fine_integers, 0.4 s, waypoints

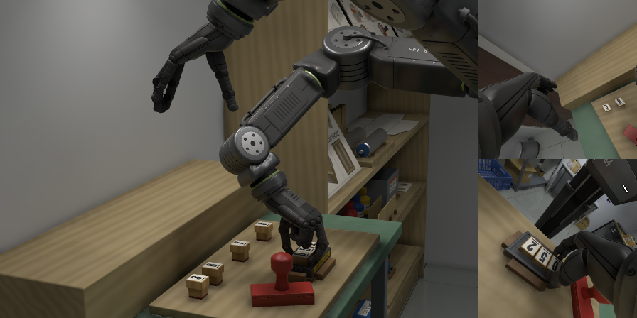R 425 -49 55, 0 2 -100, -99 14 0, 25, tips 12 19 104, 20 56 105, 5 56 105, -8 36 47, -18 35 43. L 542 128 339, 0 0 -100, -100 0 0, 81, tips 13 10 103, 18 -89 104, 3 -90 105, -11 -90 102, -24 -88 86. Base. Camera 238 1081 506, 24 -94 -24, -97 -25 -3
42513,-4852,5458,-20512,23686,203,2475,1191,1857,10399,1990,5595,10532,475,5589,10523,-841,3588,4695,-1832,3472,4259,54227,12843,33894,22203,-22204,-22,8060,1266,1035,10330,1773,-8903,10426,333,-8953,10525,-1054,-9011,10210,-2365,-8788,8574,0,0,0

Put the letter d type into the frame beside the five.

42535,-4822,7041,-20261,23919,205,3053,1270,1560,10416,1984,5981,10543,476,5940,10547,-856,3569,4687,-1801,3474,4249,54228,12821,33899,22204,-22206,-37,8060,1266,1035,10330,1773,-8903,10425,333,-8953,10525,-1054,-9011,10210,-2365,-8788,8574,-8,-6,-1
